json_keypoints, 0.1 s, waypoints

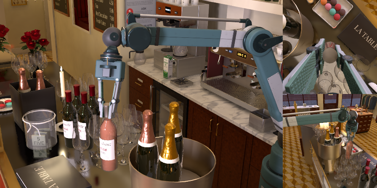R 983 -171 1551, 23 26 -94, 74 -67 0, 27. Camera 1540 1096 2180, -46 -81 -37, -87 49 0
{"arm": {"points": [955.6, -201.9, 1663.6, 965.3, -155.4, 1550.9, 1000.5, -187.1, 1550.8]}}

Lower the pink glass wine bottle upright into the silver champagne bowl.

{"arm": {"points": [954.3, -202.2, 1683.5, 974.1, -164.8, 1570.8, 988.9, -178.3, 1570.7]}}
